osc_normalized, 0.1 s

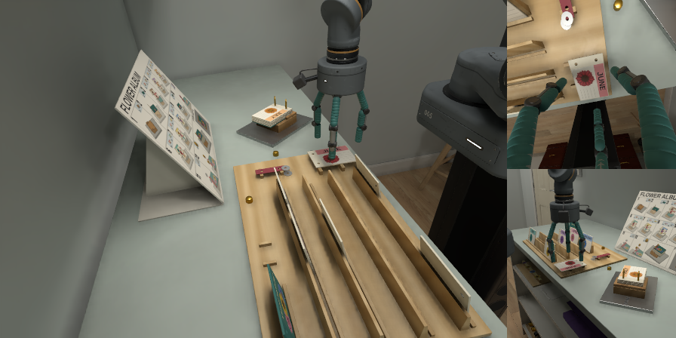R 331 -99 61, 1 1 -100, 49 -87 0, 100. Camera 606 514 461, -9 -81 -58, -98 17 -9

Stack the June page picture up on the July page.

[0.001, 0.003, -0.017, 0.000, 0.000, 0.000, -0.56]
